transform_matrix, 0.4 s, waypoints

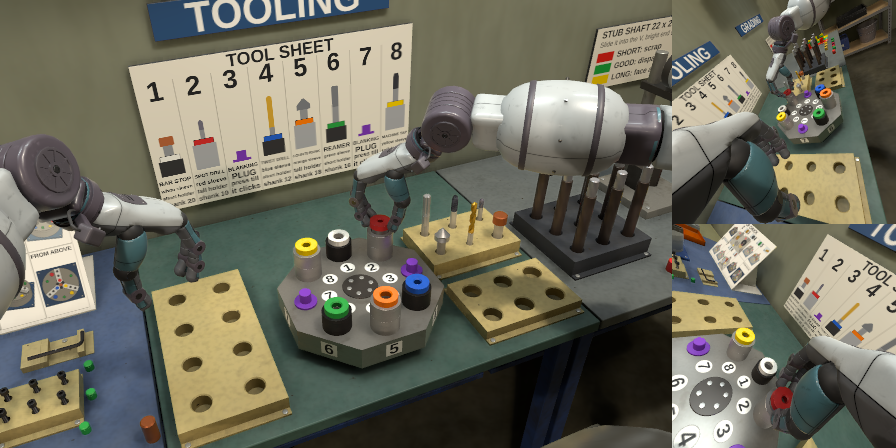R 868 -75 151, -1 -1 -100, 83 56 -1, 32, tips 22 32 153, 34 84 154, 9 85 154. L 728 332 247, 0 1 -100, -53 85 0, 56, tips 21 -20 153, 34 -96 155, 9 -96 155. Base. Camera 64 318 766, 77 -29 -57, -37 -93 -4
right matrix: -0.565 0.825 -0.006 0.868 0.825 0.565 -0.006 -0.075 -0.002 -0.008 -1.000 0.151; gripper: 0.032; thumb: 0.022 0.032 0.153; index: 0.034 0.084 0.154; middle: 0.009 0.085 0.154
left matrix: -0.850 -0.526 0.005 0.728 -0.526 0.851 0.006 0.332 -0.007 0.003 -1.000 0.247; gripper: 0.056; thumb: 0.021 -0.020 0.153; index: 0.034 -0.096 0.155; middle: 0.009 -0.096 0.155
base: 0.000 0.000 0.000

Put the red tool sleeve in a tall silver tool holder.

right matrix: -0.565 0.825 -0.004 0.868 0.825 0.565 -0.006 -0.075 -0.003 -0.006 -1.000 0.140; thumb: 0.022 0.031 0.153; index: 0.034 0.085 0.155; middle: 0.009 0.086 0.154
left matrix: -0.851 -0.526 0.005 0.727 -0.526 0.851 0.006 0.332 -0.007 0.002 -1.000 0.247; middle: 0.009 -0.097 0.155
